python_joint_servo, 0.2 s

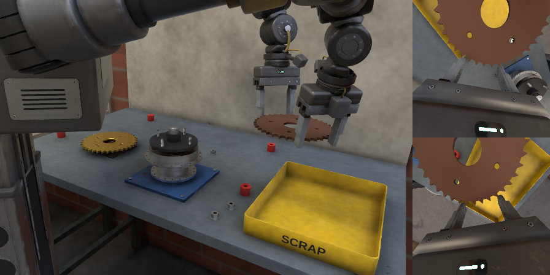R joints 108 26 -110 92 -68 21 64, 565 -173 217, -2 18 -98, 100 7 -1, 71. L joints 108 7 -110 88 -63 20 87, 551 22 216, 1 -18 -98, -100 -7 1, 71. Torso joints 752. Base. Camera 206 -772 471, 19 91 -36, 98 -19 3
right.servo_j([1.879, 0.456, -1.912, 1.604, -1.192, 0.365, 1.111])
right.gripper.move(0.071)
left.servo_j([1.889, 0.128, -1.915, 1.527, -1.095, 0.349, 1.524])
left.gripper.move(0.071)
torso.move(0.752)
base.move(0.000, 0.000, 0.000)

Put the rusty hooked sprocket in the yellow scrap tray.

right.servo_j([1.875, 0.437, -1.974, 1.399, -1.184, 0.451, 0.880])
right.gripper.move(0.070)
left.servo_j([1.859, 0.002, -1.920, 1.302, -1.082, 0.391, 1.511])
left.gripper.move(0.070)
